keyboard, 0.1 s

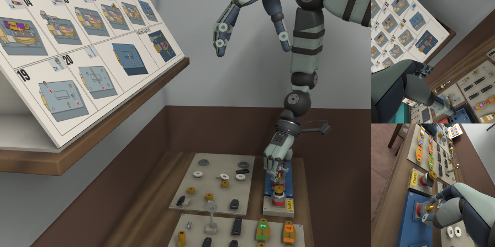R 219 475 843, 0 100 0, -72 0 -69, 14, tips 13 21 104, 13 59 105, 6 37 61, -8 34 54. L 99 87 558, 0 100 0, 100 0 -9, 81, tips 13 10 103, 18 -89 104, 3 -89 105, -11 -90 102. Base. Camera 1320, -2 34 94, 100 6 0

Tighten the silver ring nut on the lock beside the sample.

R> f1 e10 x14 thumb 1 1 -1 index 1 -1 -1 middle 0 0 -2
